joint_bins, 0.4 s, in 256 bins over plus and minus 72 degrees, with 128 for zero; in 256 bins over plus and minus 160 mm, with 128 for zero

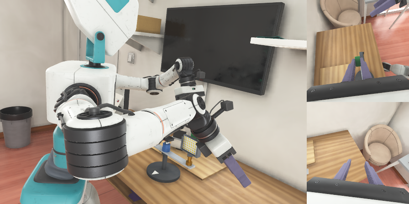R joints 128 76 -122 129 -115 63 59, 507 -319 253, 67 0 -74, 0 -100 0, 54. L joints 82 19 -59 100 -102 95 17, 478 -20 279, 22 -36 -91, -86 -52 0, 20. Torso joints 337. Base. Camera 150 -849 600, 16 95 -26, 99 -14 9

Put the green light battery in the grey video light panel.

128 128 128 128 128 128 128 108 126 129 127 129 127 127 128 1 128 128 128 128
